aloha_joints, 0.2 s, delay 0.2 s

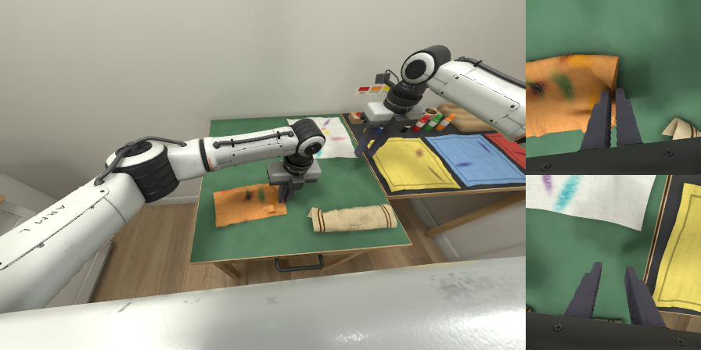R joints 71 58 -68 87 79 -95 28, 502 -377 902, 1 0 -100, -2 -100 0, 34. L joints 71 -10 -88 70 70 -94 83, 405 -99 815, 0 9 -100, 5 -99 -9, 8. Torso joints 363. Base. Head -6 54. Camera 142 -7 1322, 58 -6 -81, -10 -100 0
[1.233, -0.171, -1.538, 1.223, 1.215, -1.634, 1.446, 0.06, 1.244, 1.004, -1.185, 1.512, 1.385, -1.661, 0.482, 0.27, 0.363, 0.000, 0.000, 0.000, -0.098, 0.949]

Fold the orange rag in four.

[1.242, -0.136, -1.506, 1.288, 1.220, -1.628, 1.463, 0.04, 1.244, 1.005, -1.185, 1.511, 1.385, -1.661, 0.481, 0.27, 0.363, 0.000, 0.000, 0.000, -0.101, 0.949]
